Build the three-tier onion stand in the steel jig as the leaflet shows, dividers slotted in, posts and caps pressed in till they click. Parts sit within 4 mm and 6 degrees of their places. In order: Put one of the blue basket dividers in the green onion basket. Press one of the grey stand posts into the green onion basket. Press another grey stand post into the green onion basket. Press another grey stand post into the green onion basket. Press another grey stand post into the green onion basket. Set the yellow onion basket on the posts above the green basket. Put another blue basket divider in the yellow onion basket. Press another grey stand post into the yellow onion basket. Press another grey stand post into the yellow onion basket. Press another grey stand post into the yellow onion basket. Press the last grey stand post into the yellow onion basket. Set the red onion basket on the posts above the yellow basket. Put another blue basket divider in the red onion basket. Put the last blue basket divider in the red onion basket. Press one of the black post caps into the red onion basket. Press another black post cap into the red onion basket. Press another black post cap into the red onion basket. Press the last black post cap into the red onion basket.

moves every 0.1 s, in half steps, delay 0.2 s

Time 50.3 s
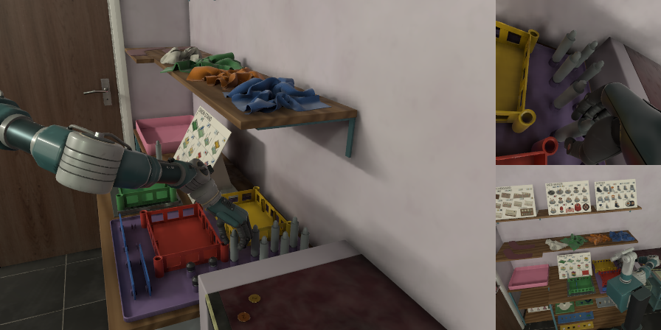C523 R493650471500600500599500488024t515526624i521566625m504564625r487566621l472571610e430565408

Ri500496500m500495500r500496500l500494499
R497494500t500499500i500496500m500500499r500496500l500495500
R497476500i500495500r500496500l500496500
R497456500t500505499i500499500m500497499r500494500l500494500
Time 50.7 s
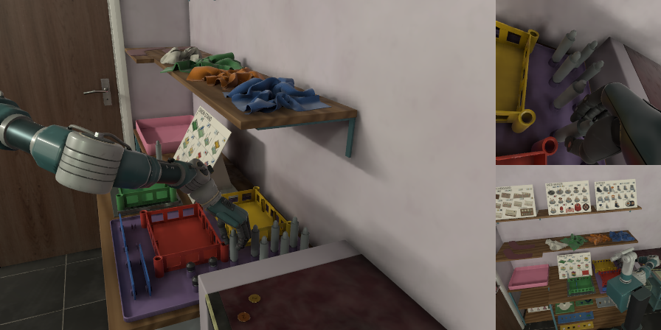C523 R493650471500600500599500488018t515528625i521562625m504560626r487561621l472563609e430566408

R496444501t501513497i499497499m500495499
R496446498
R497466500t501512497i499495498
R497486500t500512497i500494498m500495498
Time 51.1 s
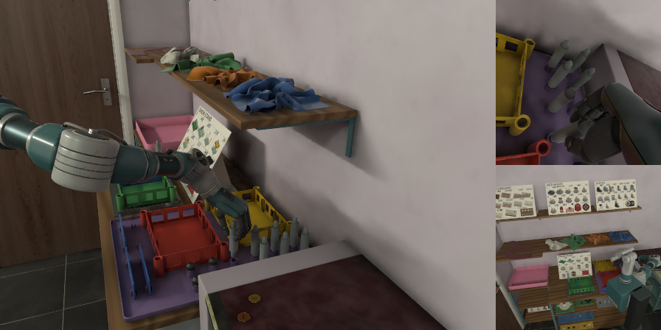C523 R492642471500600500599500488016t516529624i521561626m504559626r487555621l472557609e429563406

hold
Rt500511497
R497496500m501494498
R494478502
R491456508500496500500
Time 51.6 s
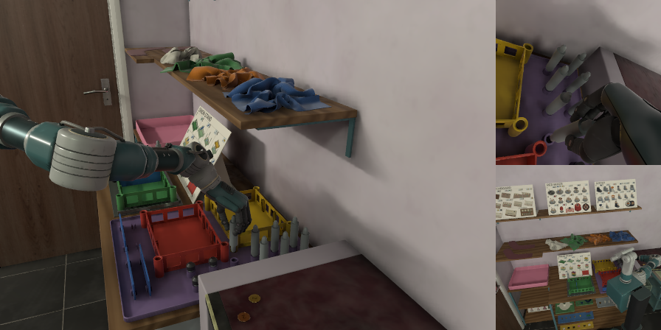C523 R492639471500600500599500488016t516530624i521561626m504559626r487554621l472557609e429562404

R477440523500494500500
R462436539500492500500
R444444560499490498500
R431458573499488498500
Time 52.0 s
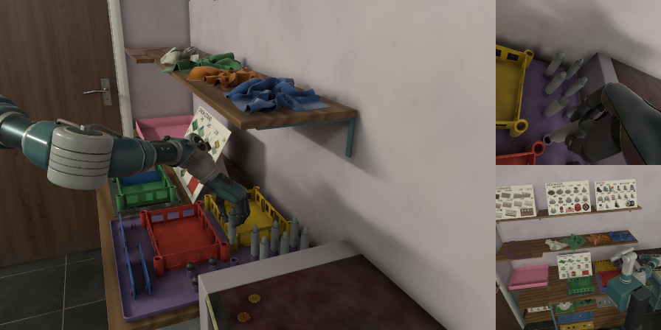C523 R491632473500600500599500490016t516530624i521561626m504559626r487554621l472557609e428561403

R426472583499488498500t500513497i499493498m500493497e519502534
R424482583500488500500t500514496i499492497e521504543
R421492585500486500500t500513497i500493498e523506551
R419496584500486500500t499511497i500494498m500494497e523512557
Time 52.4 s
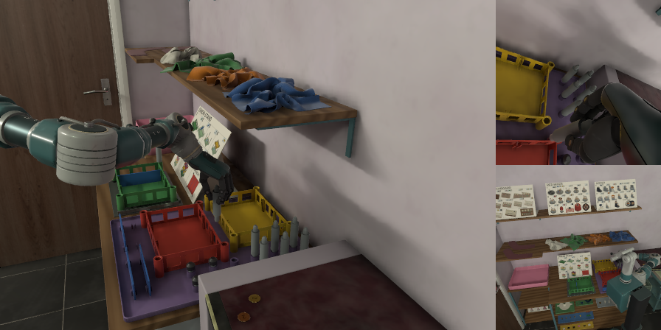C523 R478623487501600500600499497016t516530624i521561626m504559626r487554621l472557609e431561408

R419498584499486498500e524512564
R418500582499486498500e522512568
R418500582499484498500
R418502582498484501500
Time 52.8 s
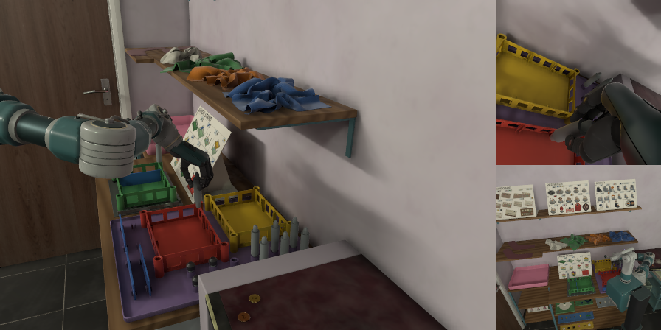C523 R463622504502600500600498507015t515530624i521561625m503559625r487554621l472557609e436563419

R418502582498484501500
R418502582500484500500e508516588
R418502582500484497500e504514592
R418502582499484498500e499512594
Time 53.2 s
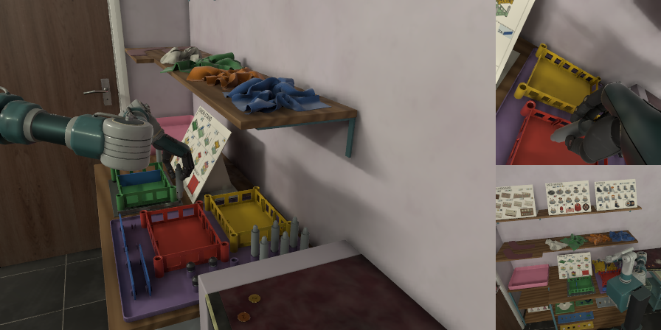C523 R446622521502600499598498518015t515530624i521561625m503559625r487554621l472557609e439566436

R419502581500484500500e492510597
R418500582500484500500
R418500580499486498500
R417502581499486498500
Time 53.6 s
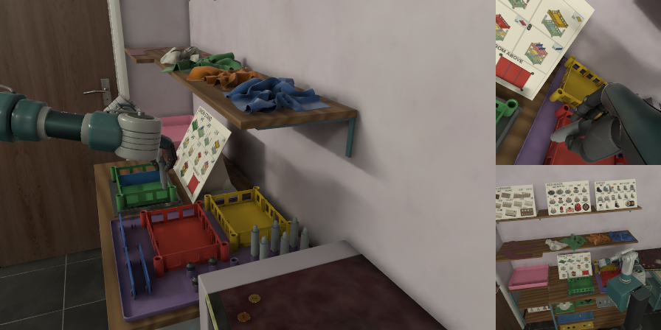C523 R430623537503600499596497529015t515530624i521561625m503559625r487554621l472557609e439568455

R417502581502484499500e468508597
R418502582502484499500e466504591
R419500581500484500500e460504588
R419504581499486498500e453504589
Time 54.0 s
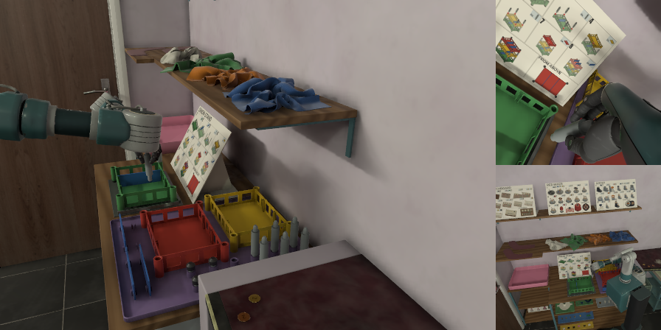C523 R416623552504600498593497538015t515530624i521561625m503559625r487554621l472557609e434571476

R418504582499486498500
R418506582502486499500
R419506581502486499500t499512497i500493498m501493497
R419508581502488499500t499514496e431500576
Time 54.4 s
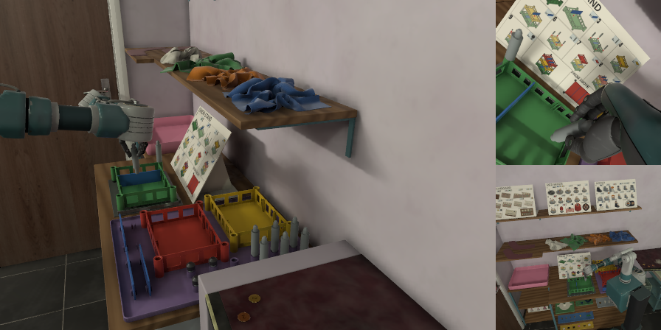C523 R398624571506600498587496548015t515530624i521561625m503559625r487554621l472557609e425572494

R421510583500488500500t499516495i499492497m501492496
R422512584500488500500t500516495
R425516581500488500500
R430516577502490499500
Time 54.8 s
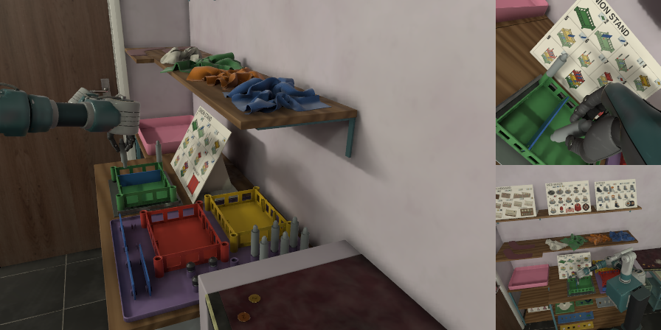C523 R382625588506600499583496556015t515530624i521561625m504559625r487554621l472557609e411572510

R444516560e426500543
R460512543
R482506521
R492502507t500513496i500493498m501493497
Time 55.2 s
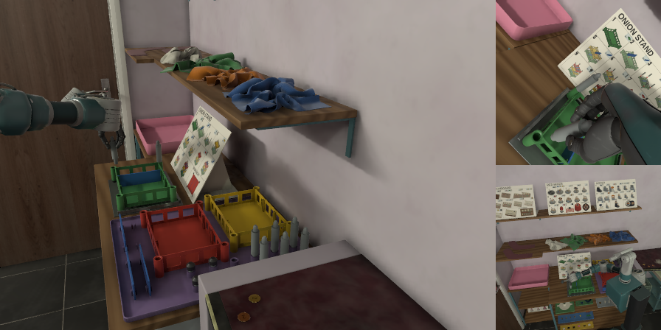C523 R369628602507600498579496561015t515530624i521561625m504559625r487554621l472557609e394574521

R499500498t499510497i500495498
hold
hold
hold
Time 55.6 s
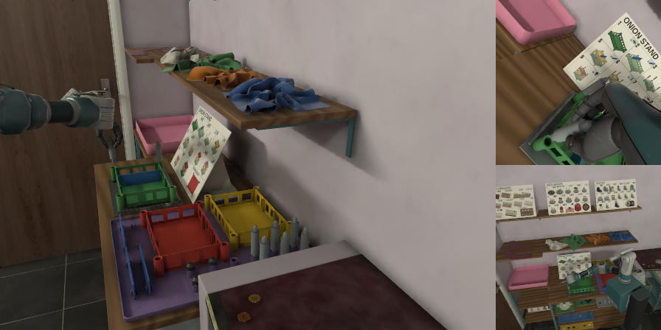C523 R365630607507600499579495561016t515529624i521561625m504559625r487554621l472557609e390574523

hold
R502500496
R503500495
hold
hold
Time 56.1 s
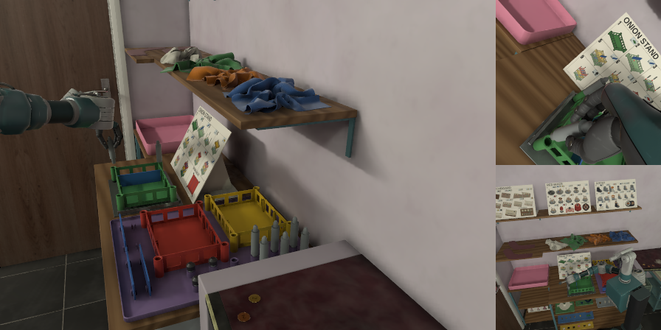C523 R365630607507600499579495561016t515529624i521561625m504559625r487554621l472557609e390574523

hold
R496502498493500501500
R493508498490500504500
R493512498
R499514498t500512497i500496499
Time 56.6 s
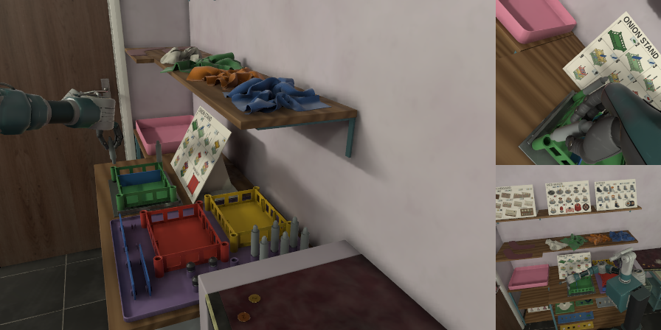C523 R366630606507600498579496561016t515529624i521561625m504559625r487554621l472557609e390574523

R502516499
R500520497e495522497
R499526498e490532495
R500530497
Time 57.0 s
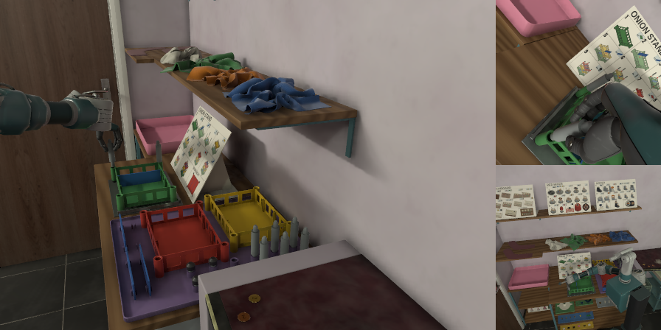C523 R365633606505600495579499561016t515529624i521561625m504559625r487554621l472557609e388575523

R500526497
R500522497t501512497i499495499
Rt501513497
Rt501514496i499494498m500492496
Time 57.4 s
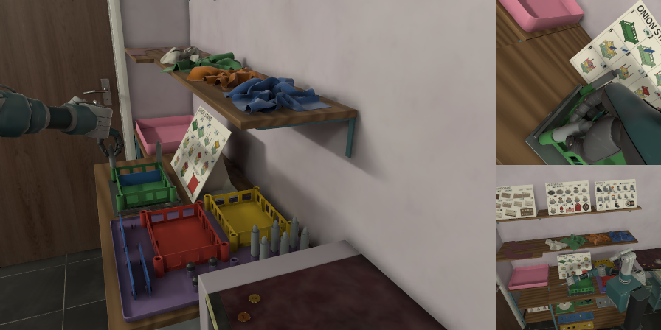C523 R365639606505600495579499561016t515529624i521561625m504559625r487554621l472557609e387580522

Rt501516496i500493498
Rt501516495
R499508496t501520494i500491497m501491496
R499516496t503529489i499486495m501489495
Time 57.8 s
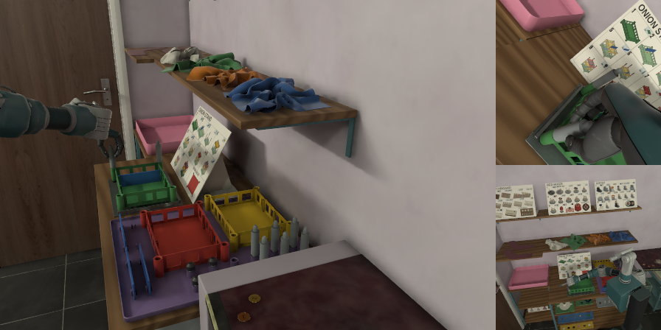C523 R365640606505600495579499562015t515529624i521561625m504558625r487554621l472557609e386581522

R500524497499500498500t503530488m501488495
R500530497t503530488i499485495
R500532497t503531487i499484494m501490497e490524495
R503532497e492530491
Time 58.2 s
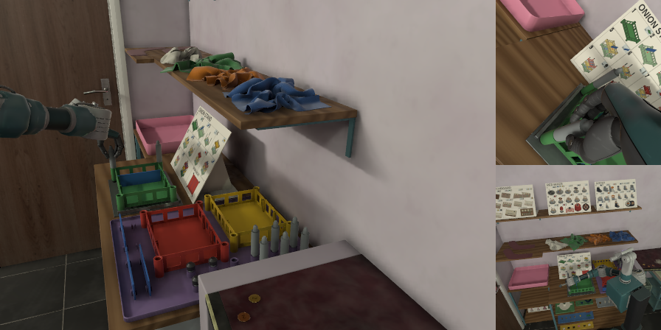C523 R365640606506600495579498562014t515531624i521560625m503558624r487554621l472557609e386581522

Re493526492
R503522497
R503512497
R503512497
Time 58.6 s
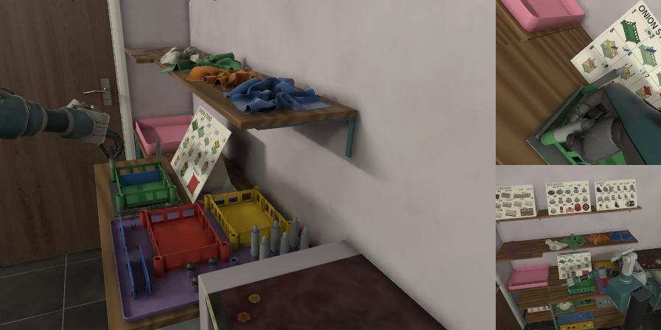C523 R365640606506600496578498562013t515531624i521560625m503559625r487554621l472557609e385584522

hold
hold
R503506497
R503500497
R502492499
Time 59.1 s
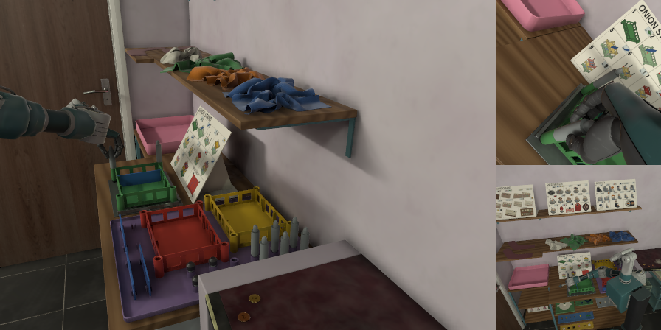C523 R365640606506600495579498562014t515531624i521560625m503559625r487554621l472557609e385584522

R500486497
hold
R499492496t502523492i499487496m501491496
Rt502521493i499488496
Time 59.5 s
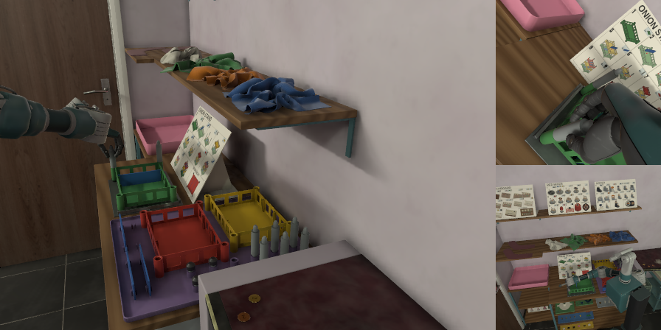C523 R365639607506600494579499562014t515531624i521561625m503559626r487554621l472557609e385583522

Rt502523492i499487495
Rt502519494i499490496m501493497
R500506497t501507498i500497499m500497499
R502512499t500499500i500501500m500501500r500501500
R502510499i500501500m500501500r500502500l500502500
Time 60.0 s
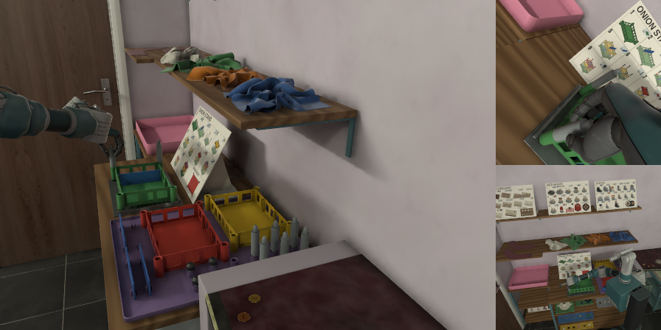C523 R365638606506600494579499562014t515531624i521561625m503560626r487554621l472557609e386583521

Rt499499499i500502500m500502500r500503500l500503500
Rt500499499i500503500m500503500r500503500l500504500
R500496497t500496500i500506500m500507500r500507500l500507500
R500478497t500490500i500510500m500512499r500511500l501511501
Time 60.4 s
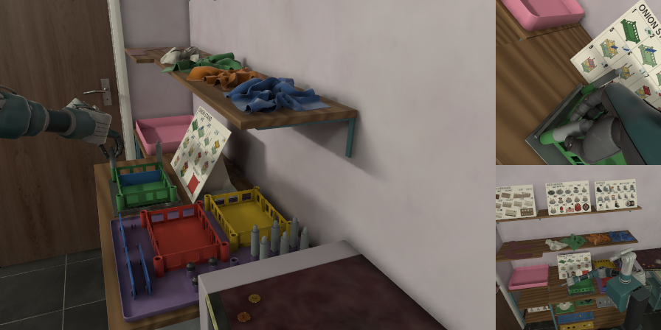C523 R365640606506600494579499562019t515528624i521563625m503561626r487556621l472558609e385584521

R499456498t500489500i500509500m501512499r500516500l500513501
R499444498t500494500r500513500l500511500
R500446494l500508499
R515462484500502500500
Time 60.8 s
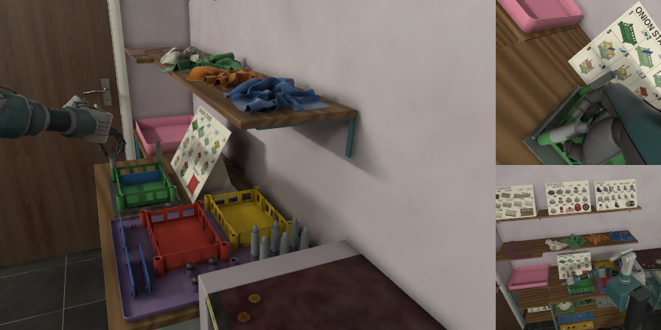C523 R365636606506600495579499562037t515520624i521572625m503572625r487568621l473569610e386582522

R532476470500504500500
R553482451501508502500m500499500e567484470
R570480434501510502500e586472459
R579480423500512500500e591478447
